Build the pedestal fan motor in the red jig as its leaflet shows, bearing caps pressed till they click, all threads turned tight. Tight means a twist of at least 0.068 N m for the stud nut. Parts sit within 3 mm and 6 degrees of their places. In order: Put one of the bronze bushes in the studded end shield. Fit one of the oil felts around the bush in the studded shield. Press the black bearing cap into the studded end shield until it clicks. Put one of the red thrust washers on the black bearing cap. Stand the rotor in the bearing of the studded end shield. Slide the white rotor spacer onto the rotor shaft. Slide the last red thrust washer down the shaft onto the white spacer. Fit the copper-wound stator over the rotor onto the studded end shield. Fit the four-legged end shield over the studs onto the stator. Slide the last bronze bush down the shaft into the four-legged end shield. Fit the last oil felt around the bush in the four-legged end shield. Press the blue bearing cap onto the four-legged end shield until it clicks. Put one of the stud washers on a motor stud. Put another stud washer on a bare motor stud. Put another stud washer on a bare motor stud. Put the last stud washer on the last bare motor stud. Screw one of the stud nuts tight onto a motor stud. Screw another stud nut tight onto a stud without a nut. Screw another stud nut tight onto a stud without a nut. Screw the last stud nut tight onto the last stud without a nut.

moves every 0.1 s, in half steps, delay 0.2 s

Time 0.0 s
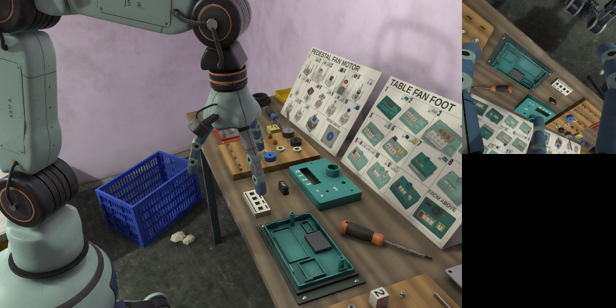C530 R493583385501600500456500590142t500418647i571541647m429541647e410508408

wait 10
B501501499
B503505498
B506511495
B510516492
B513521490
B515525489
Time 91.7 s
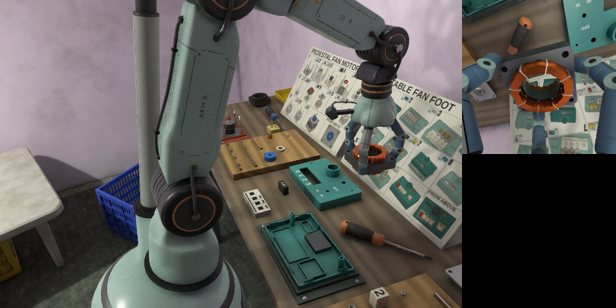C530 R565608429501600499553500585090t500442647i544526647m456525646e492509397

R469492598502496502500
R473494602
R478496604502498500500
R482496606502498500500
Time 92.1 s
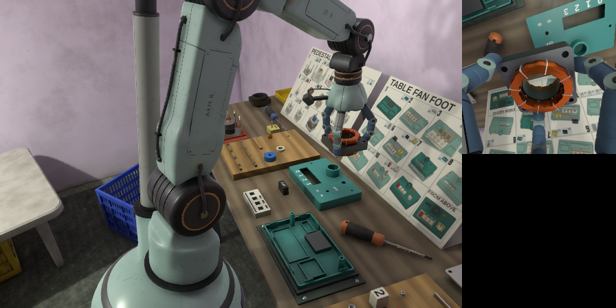C530 R558607451501600500551500586090t500442647i544526647m456525646e495510401

R486496604502496500500
R491498596
R495498584502498500500
R497498570
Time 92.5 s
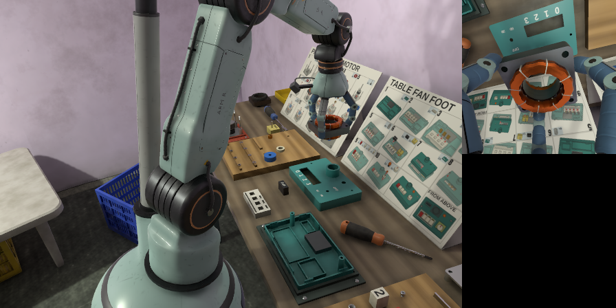C530 R555608473501600499549500587090t500442647i544526647m456525646e500515412

R499500556502498500500
R499500540
R500498526
R500496510
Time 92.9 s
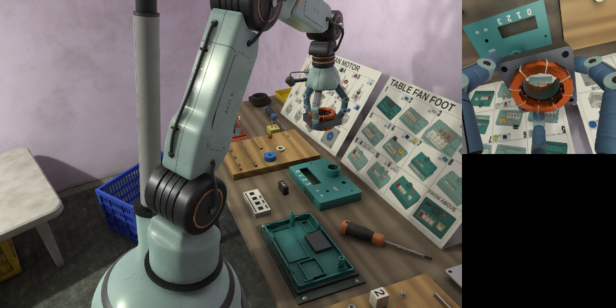C530 R554609486501600500548500588090t500442647i544526647m456525646e504519420

R500494502
hold
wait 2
B499502500
B497505500
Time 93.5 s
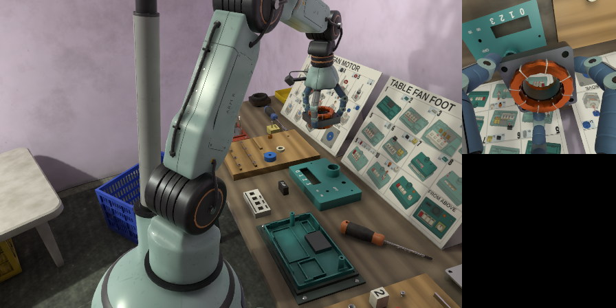C530 R554609487501600500548499588090t500442647i544526647m456525646e504520421

B496509500
B494512500
B492515500
B490519500
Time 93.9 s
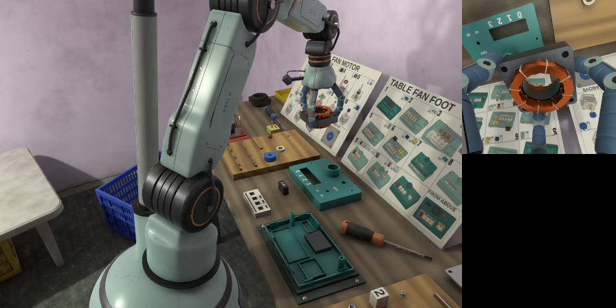C530 R552609490501600500548499588090t500442647i544526647m456525646e503520422

B489522500
B488525500
B487527500
B485529500
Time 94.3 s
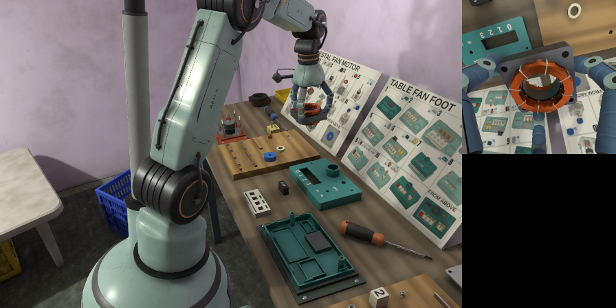C530 R545609497501600500548499588090t500442647i544526647m456525646e496520429

B484531500
B483534500
B482536500
B481537500
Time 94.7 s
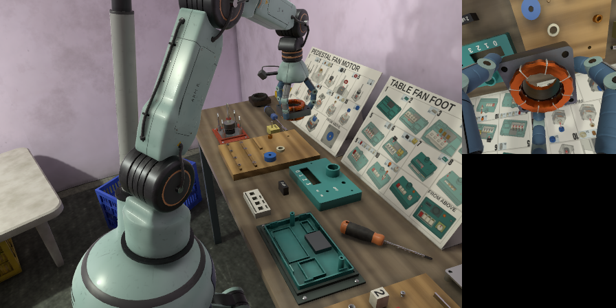C530 R535609507501600500548499588090t500442647i544526647m456525646e487520439

B481537500
B481538500
B481538500
B481539500
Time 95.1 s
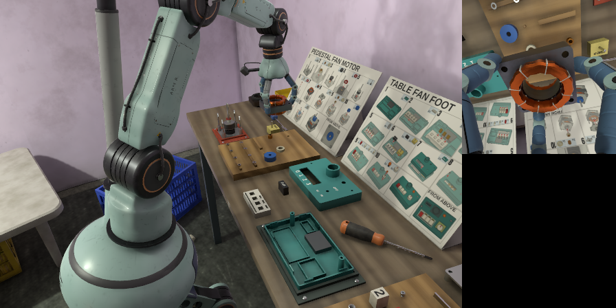C530 R521609522501600500548499588090t500442647i544526647m456525646e471520456

B481538500
B481537500
B481536500
B482536500
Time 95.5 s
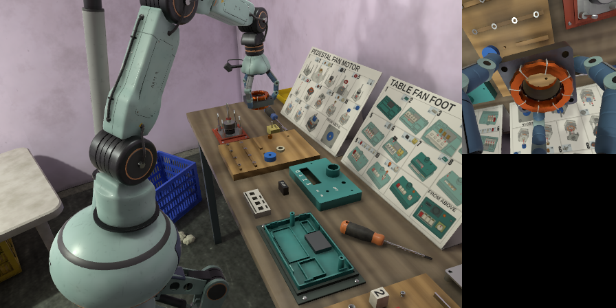C530 R510609534501600500548499588090t500442647i544526647m456525646e461520466

B483534500
B484532500
B485530500
B487527500
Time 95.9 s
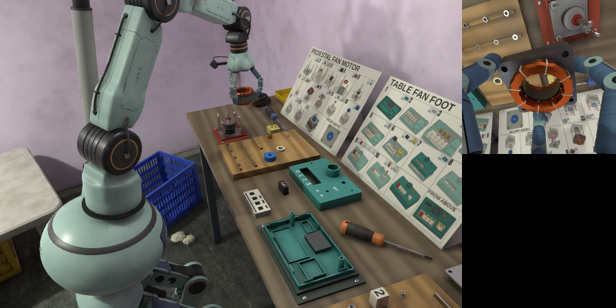C530 R498609547501600500548499588090t500442647i544526647m456525646e449520479

B488524500
B489522500
B490519500
B492515500
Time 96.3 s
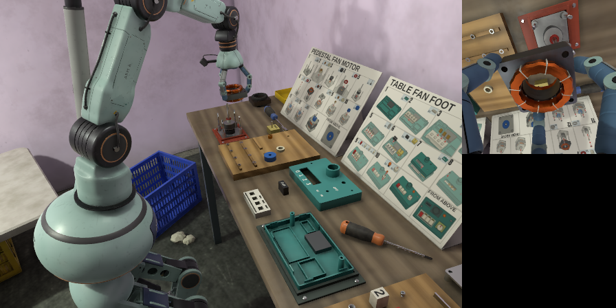C530 R489609556501600500548499588090t500442647i544526647m456525646e440520489

B494512500
B496509500
B497505500
hold
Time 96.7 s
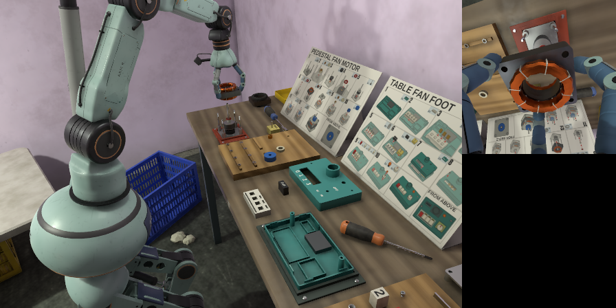C530 R483609562501600500548499588090t500442647i544526647m456525646e433520495

hold
hold
hold
hold
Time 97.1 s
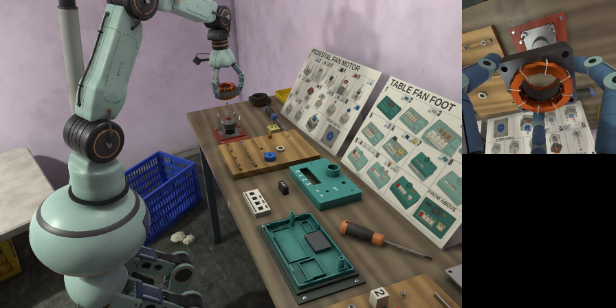C530 R483609562501600500548499588090t500442647i544526647m456525646e433520495

hold
hold
R498502500
R496512500
R496524502
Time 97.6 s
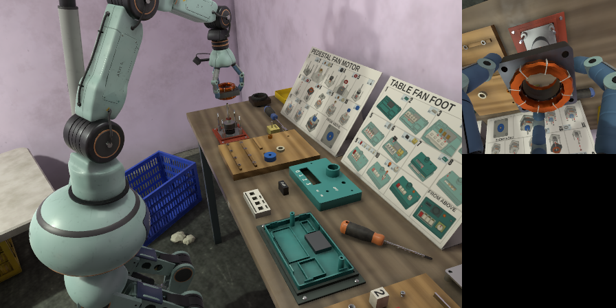C530 R483609562501600500548499588090t500442647i544526647m456525646e433520495

R498532502
R498540500502500500500
R498544498
R500540498
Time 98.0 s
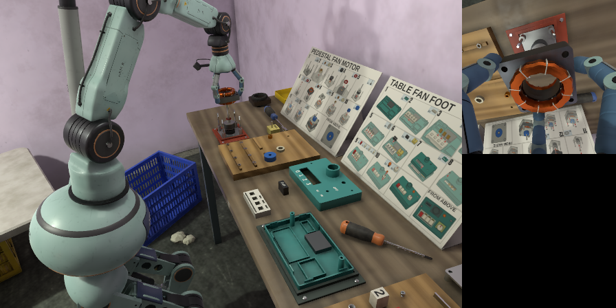C530 R483615562501600500548499588090t500442647i544526647m456525646e434521497

R500532498
R500520500
R498512500m533482491
R498504498
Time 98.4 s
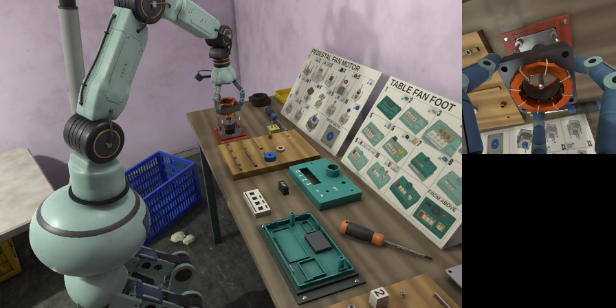C530 R482625562501600501548499588090t500442647i544526647m456525646e436523499

R500496498
hold
hold
hold
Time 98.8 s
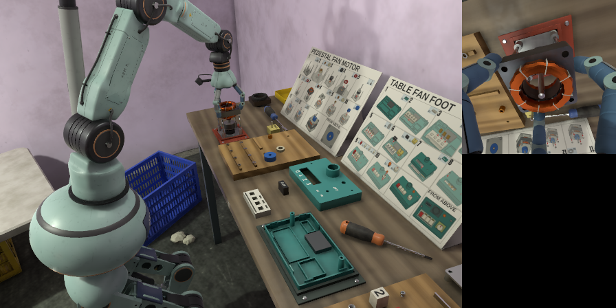C530 R482628562501600501548499588090t500442647i544526647m456526646e437524500

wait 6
R500498500
R500502500
R500504500
R500504500
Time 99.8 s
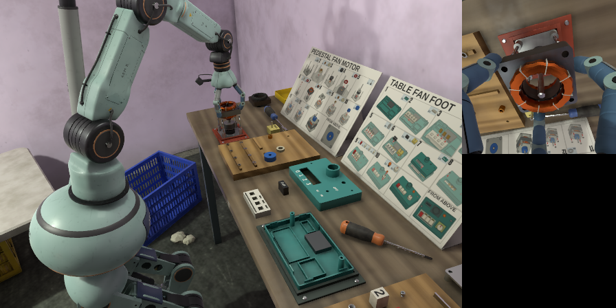C530 R483628562501600501548499588090t500442647i544526647m456526646e437524500

R500506498
R498506498
R498504500
R498504500
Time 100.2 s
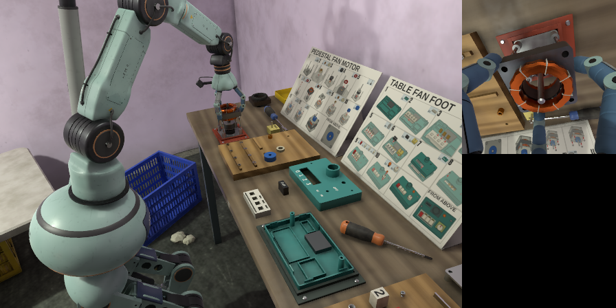C530 R483631562501600501548499587090t500442647i544526647m456526646e438525501

R500504500m532481491
R500504498
R500504498
R498504498
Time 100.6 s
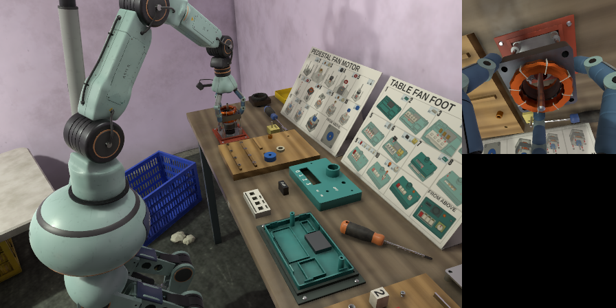C530 R483633562501600501548499587090t500442647i544526647m456526646e438525502

R500504500
R500504500
R500504500
R498504500
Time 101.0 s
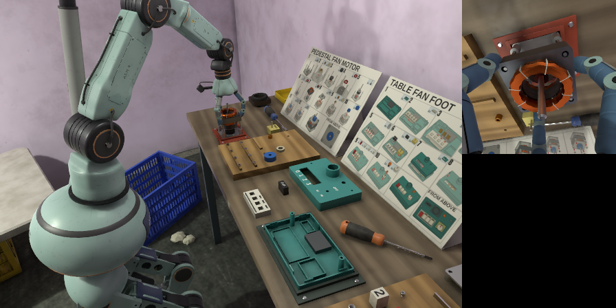C530 R483635562501600501548499588090t500442647i544526647m456525646e439526502

R498504500
R500504500
R500504498
R500504498
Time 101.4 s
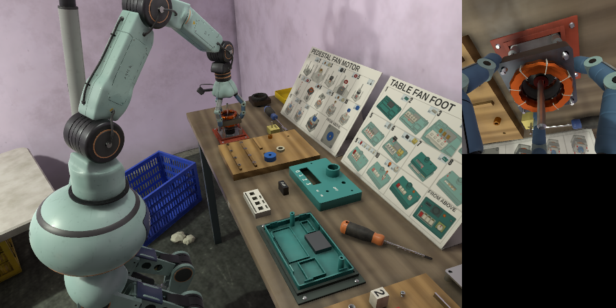C530 R482637562501600501548499587090t500442647i544526647m456525646e439527503

R500504500
R500504500
R498504500
R498504498
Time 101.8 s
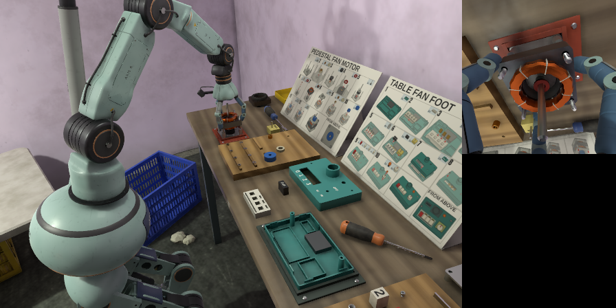C530 R483640562501600501548499587090t500442647i544526647m456525646e440528504

R500504500
R500506500
R500504500
R498502498
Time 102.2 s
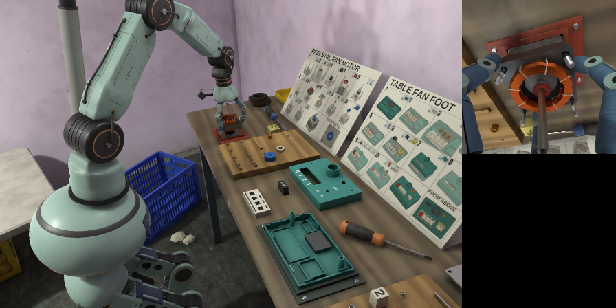C530 R483642562501600501548499588090t500442647i544526647m456525646e441529505

R498500498
R500498500
R500498500
hold
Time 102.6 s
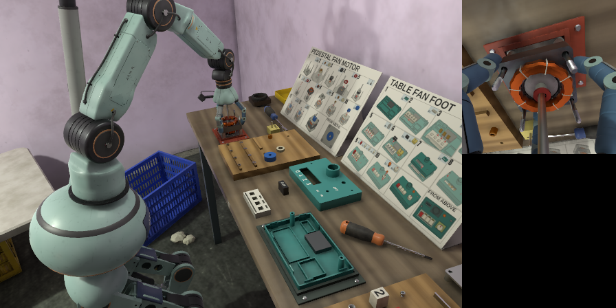C530 R483644562501600501548499587090t500442647i544526647m456525646e441529505

hold
R500500500t500518500i475485495m524485495
R500498500t500506500i491495499m509495499
Rt500499500i501501500m499501500
R498496498t500497500i503502500m497502500
Rt500496500i504503500m496503500
R500494500t500491500i511506500m489506500
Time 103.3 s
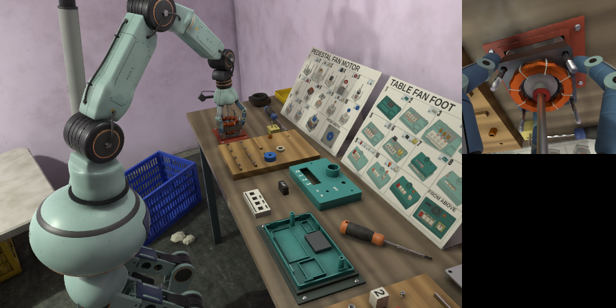C530 R483644562501600501548499587094t500440647i545527647m455526647e441529505

R500482500t500496500
R500466500t500511500i494496500m506496500
R500442500t500518500i491494500m510494500
R502420496t500516499i491494500
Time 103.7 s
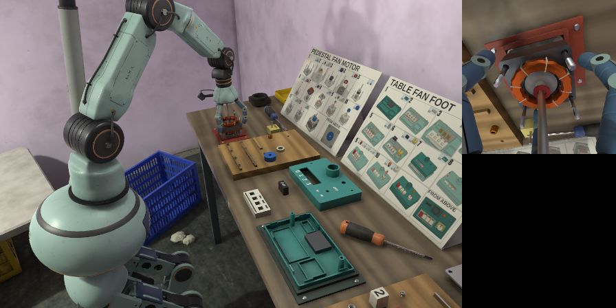C530 R483641562501600501548498587113t500434647i555532647m445532647e440527504

R508408484498498500500i490494499m510494499
R514410466498496500500t500490500i490494497m510494496
R525422444500496500500t500488500i490494494m510494493
R533438426500496500500i489494488m512493487
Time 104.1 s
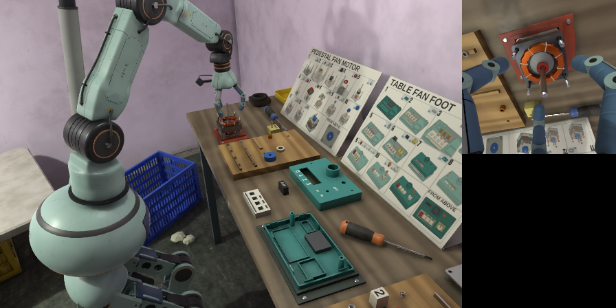C530 R484623560501600501547499588080t500452647i542524646m459524646e435521496

R539456415t500505499i496498500m503498500
R541470411498496502500t500518499i489494499m510494499
R541480407498496502500t500512500i497498494m502499495
R543486407498496500500t500512495i499500494m501500494
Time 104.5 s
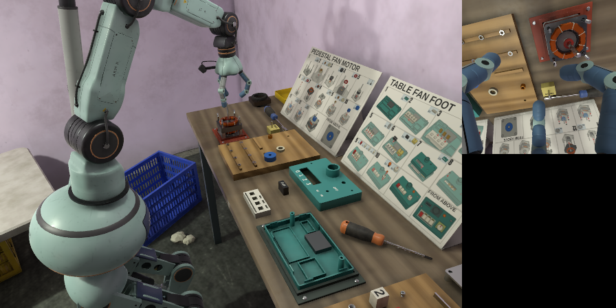C530 R490611546502600502545498589070t500441647i531518638m470517637e432516487

R543490405498496500500t500510492i503502495m498501495
R543496405498496500500t500512488i501501498m499501498
R545500403498496500500t500513493i494496496m506496496
R543504405498496500500t500513498i485491491m514492492
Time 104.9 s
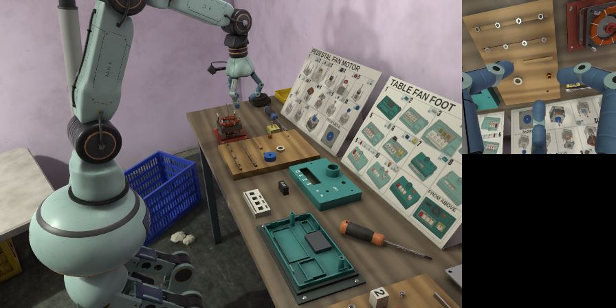C530 R499608525501600501542499591054t500460642i528516635m472516634e431514480

R543506405500496500500t500498502i501500499m499500500
R543508405t500496497i505503502
R543510405498496498500t500495496m492505504
R543510407
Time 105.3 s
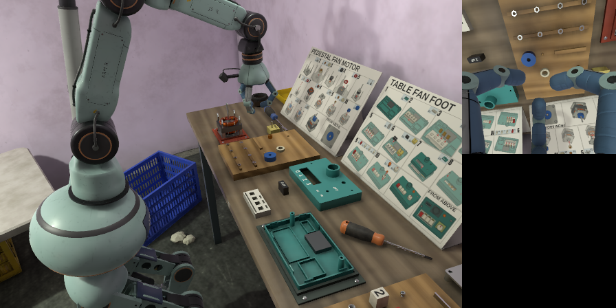C530 R509608504500600502539498592032t500473637i519511629m481511629e433514475

R543512405498496500500
R543514405498496500500
R543516407498496498500
R543518407498496500500
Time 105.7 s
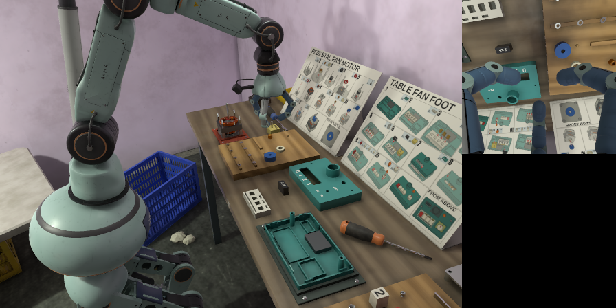C530 R518610482500600501537499593047t500468633i527516633m473516633e438516471

R543518407498496500500
R543518407
R541520407500496498500
R541522407
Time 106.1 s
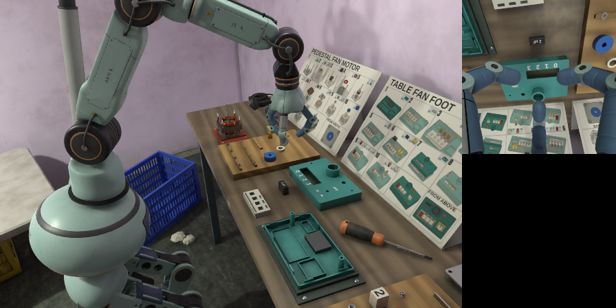C530 R528614461500600501534499594047t500468633i527516633m473516633e447520465

R543522407498496500500
R543522407498496500500
R541524409498496498500
R541526407498496498500
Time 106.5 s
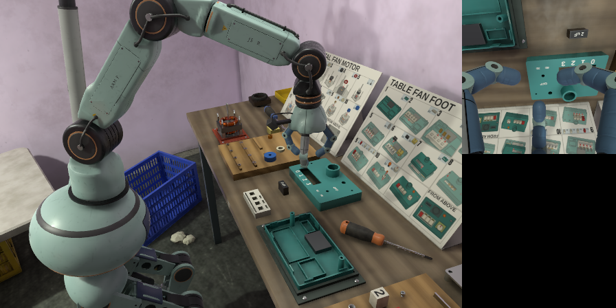C530 R537618440500600501531499595047t500468633i527516633m473516633e457528457

R543528409
R543528409500496500500
R541530411
R537532415498496498500
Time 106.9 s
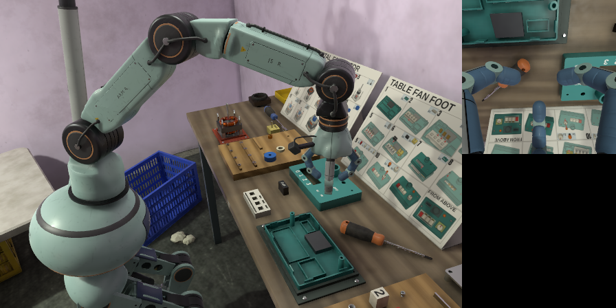C530 R546624419500600501528499596047t500468633i527516633m473516633e467540447

R531532430
R525530448
R514530474
R504530494
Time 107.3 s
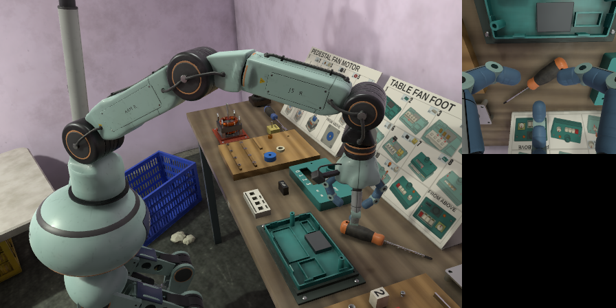C530 R555631400500600501525499597047t500468633i527516633m473516633e476560433

R500518500
R500506500500498500500
hold
hold
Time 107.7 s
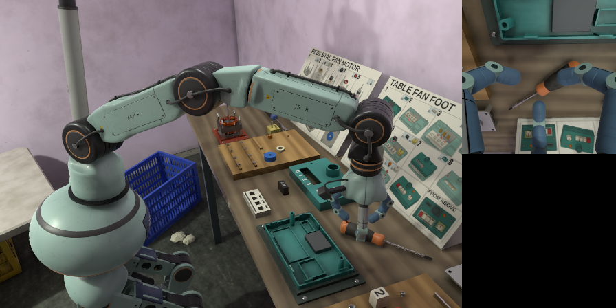C530 R556636398500600500525500597047t500468633i527516633m473516633e477562433

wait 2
B502498500
B506494500
B511488500
B517482500
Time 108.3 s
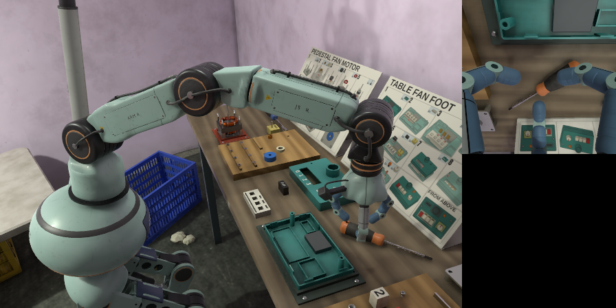C530 R556636398500600500525500597047t500468633i527516633m473516633e478562432

B523477500
B528473500
B531469500
B532467500
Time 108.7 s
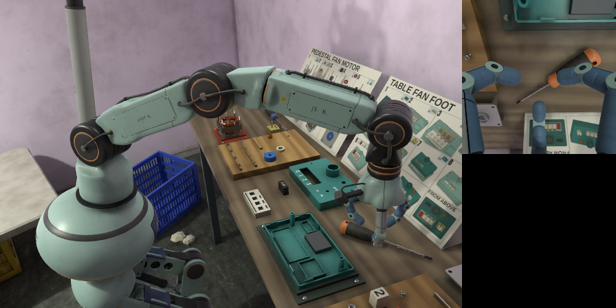C530 R567636392501600500525500597047t500468633i527516633m473516633e490562426

B534465500
B534466500
B533467500
B530469500
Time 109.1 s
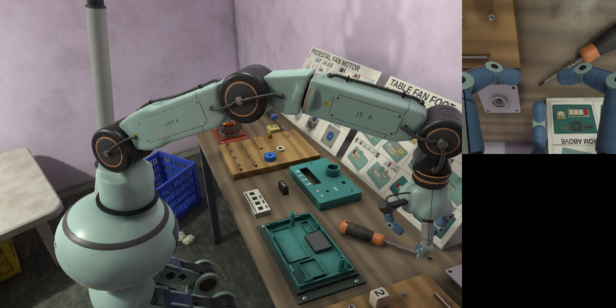C530 R583636383500600500525500597047t500468633i527516633m473516633e504562418

B528472500
B523477500
B518482500
B513487500
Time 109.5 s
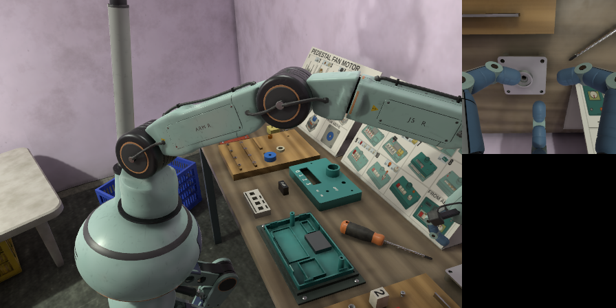C530 R602637373500600500525499597047t500468633i527516633m473516633e524562407

B507493500
hold
hold
hold
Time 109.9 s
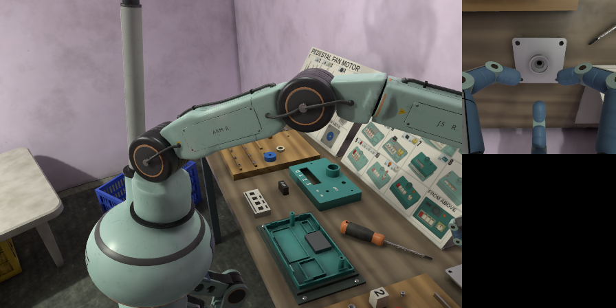C530 R608637370500600500525500597047t500468633i527516633m473516633e529562405

hold
hold
hold
hold
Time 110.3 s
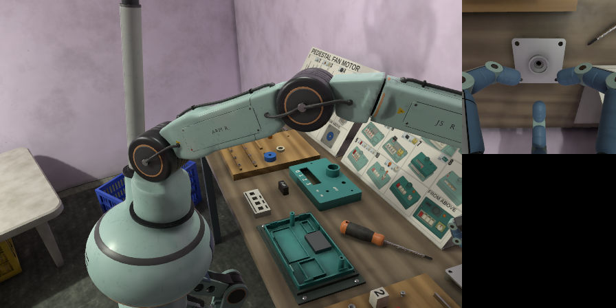C530 R607636370500600500525500597047t500468633i527516633m473516633e529562405

R500516500
R500534500
R498550500
R498560500
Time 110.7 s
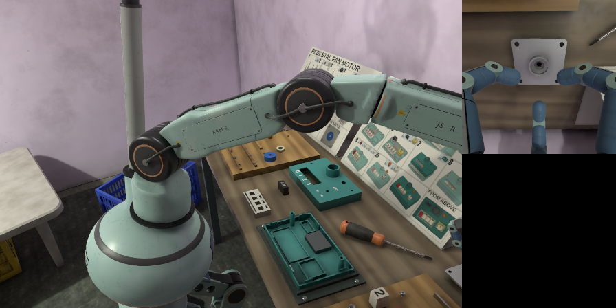C530 R608640370500600500525500597047t500468633i527516633m473516633e529563405

R500552500
R500536500
R500518500
R500506500
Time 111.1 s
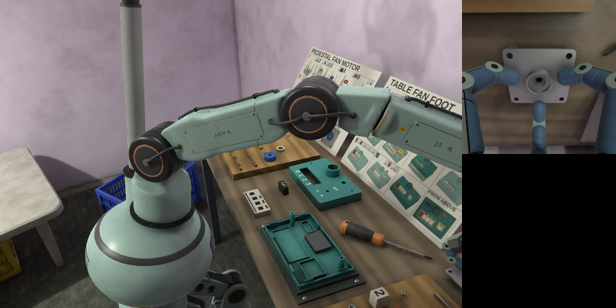C530 R607651370500600500525500597047t500468633i527516633m473516633e531567404

hold
Rt500505500i496498500m504497500
hold
Ri496497500m504497500
Rt500506500i496497500m504498500
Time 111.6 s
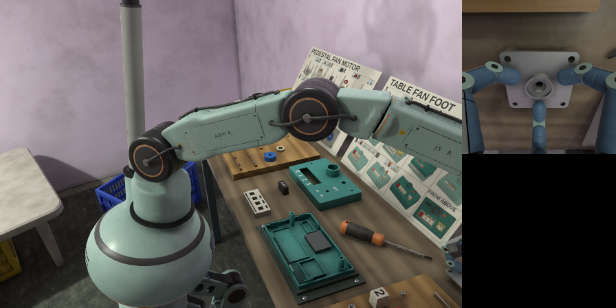C530 R607652370500600500525500597043t500470633i526515633m474515633e531567404

Ri496497500m504498500
Rt500504500i495498500m504498500
Rt500503500i495498500m504498500
Rt500500499i497498498m503498498
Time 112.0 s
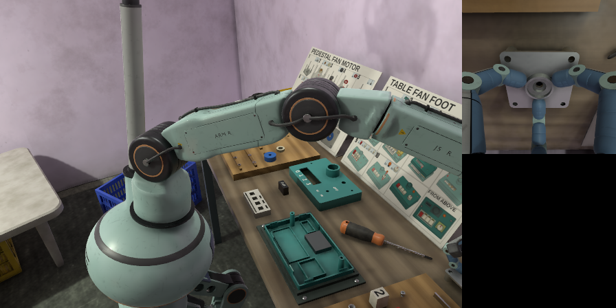C530 R607652370500600500525500597033t500476633i522512633m479512633e531567404

Rt500505496i490494494m509495494
Rt500510493i484491488m515491489
Rt500509495i487493492m512493492
Rt500508496i489494493m511494494
hold
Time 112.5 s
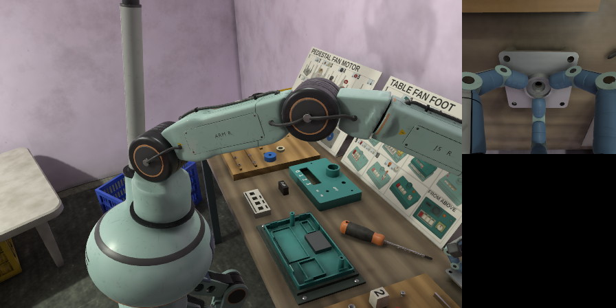C530 R607651370500600500525500597028t500477632i519511632m481511631e531567404

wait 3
R500502502
hold
hold
Rt500509494i488492492m512493492
Rt500511494i486491491m514492491
R500500500t500510494i487491491m513492492
R500490500t500509495i489492493m511493493
R500478500t500508495i490493494m510494494
R500460500
R498448500
